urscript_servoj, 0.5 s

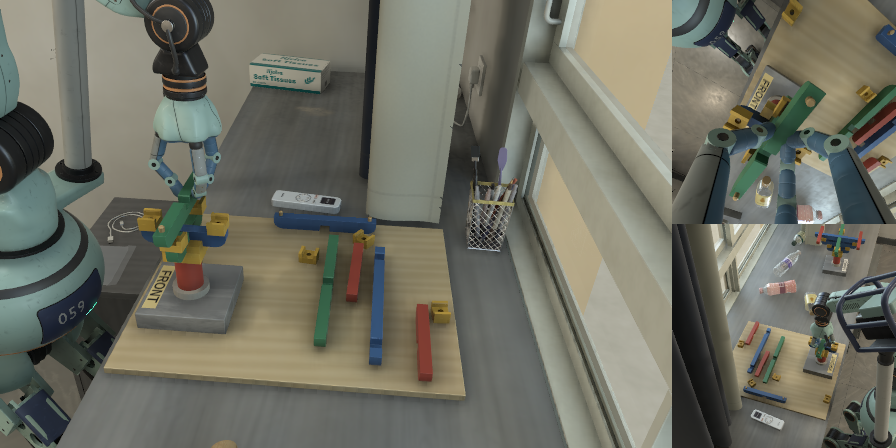R joints -14 -13 124 -6 60 -5, 286 56 1008, -1 -5 -100, 93 36 -3, 10, tips 0 -19 145, 4 9 141, -6 9 142. Torso joints 186. Base. Camera 801 -591 1466, -33 77 -54, 91 41 3
servoj([-0.2419, -0.2317, 2.1697, -0.1057, 1.0459, -0.0817])
rq_move(237)
set_thumb([0.000, -0.019, 0.145])
set_index([0.004, 0.009, 0.141])
set_middle([-0.006, 0.009, 0.142])
set_torso([0.186])
set_base([0.000, 0.000, 0.0000])

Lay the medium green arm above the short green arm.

servoj([-0.2405, -0.2227, 2.1869, -0.1078, 1.0195, -0.0796])
rq_move(219)
set_thumb([0.000, 0.011, 0.126])
set_index([-0.019, -0.011, 0.119])
set_middle([0.019, -0.011, 0.118])
